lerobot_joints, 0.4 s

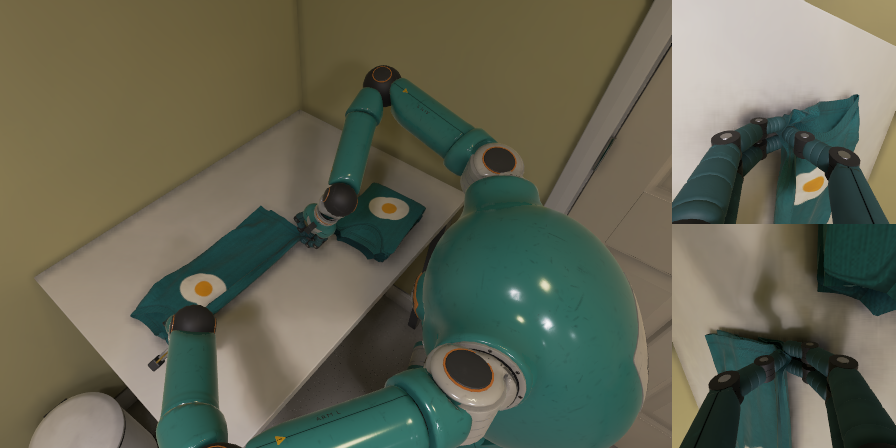R joints 122 62 -100 130 60 -82 -58, 487 -158 801, 46 -18 -87, -81 30 -50, 0, tips 0 -6 143, 12 7 144, -12 8 145. L joints 119 74 -102 105 -107 43 48, 626 203 802, 47 -17 -86, 81 -30 51, 0, tips 0 7 143, 12 -6 145, -12 -7 145. Torso joints 360. Base. Camera 184 489 1646, 21 -63 -75, -95 -33 1
{"right_j1.pos": 121.8, "right_j2.pos": 61.7, "right_j3.pos": -99.9, "right_j4.pos": 130.3, "right_j5.pos": 59.8, "right_j6.pos": -82.1, "right_j7.pos": -58.2, "right_grip.pos": 0, "right_thumb_x.pos": 0.0, "right_thumb_y.pos": -5.7, "right_thumb_z.pos": 142.7, "right_index_x.pos": 11.5, "right_index_y.pos": 7.0, "right_index_z.pos": 144.3, "right_middle_x.pos": -11.5, "right_middle_y.pos": 8.1, "right_middle_z.pos": 145.0, "left_j1.pos": 118.9, "left_j2.pos": 73.7, "left_j3.pos": -102.0, "left_j4.pos": 104.6, "left_j5.pos": -107.0, "left_j6.pos": 43.3, "left_j7.pos": 47.6, "left_grip.pos": 0, "left_thumb_x.pos": 0.0, "left_thumb_y.pos": 6.8, "left_thumb_z.pos": 143.1, "left_index_x.pos": 11.5, "left_index_y.pos": -6.4, "left_index_z.pos": 144.6, "left_middle_x.pos": -11.5, "left_middle_y.pos": -6.9, "left_middle_z.pos": 144.8, "t1.pos": 360.1, "forward.pos": 0.0, "left.pos": 0.0, "turn_left.pos": 0.0}

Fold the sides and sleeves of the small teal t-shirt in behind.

{"right_j1.pos": 122.0, "right_j2.pos": 61.7, "right_j3.pos": -99.7, "right_j4.pos": 130.8, "right_j5.pos": 60.0, "right_j6.pos": -82.5, "right_j7.pos": -57.9, "right_grip.pos": 12, "right_thumb_x.pos": 0.0, "right_thumb_y.pos": -20.3, "right_thumb_z.pos": 145.5, "right_index_x.pos": 11.5, "right_index_y.pos": 18.9, "right_index_z.pos": 146.7, "right_middle_x.pos": -11.5, "right_middle_y.pos": 18.4, "right_middle_z.pos": 146.7, "left_j1.pos": 119.0, "left_j2.pos": 74.2, "left_j3.pos": -102.0, "left_j4.pos": 105.2, "left_j5.pos": -107.1, "left_j6.pos": 43.5, "left_j7.pos": 47.6, "left_grip.pos": 11, "left_thumb_x.pos": 0.0, "left_thumb_y.pos": 19.6, "left_thumb_z.pos": 145.2, "left_index_x.pos": 11.5, "left_index_y.pos": -18.8, "left_index_z.pos": 146.6, "left_middle_x.pos": -11.5, "left_middle_y.pos": -18.2, "left_middle_z.pos": 146.9, "t1.pos": 360.1, "forward.pos": 0.0, "left.pos": 0.0, "turn_left.pos": 0.0}
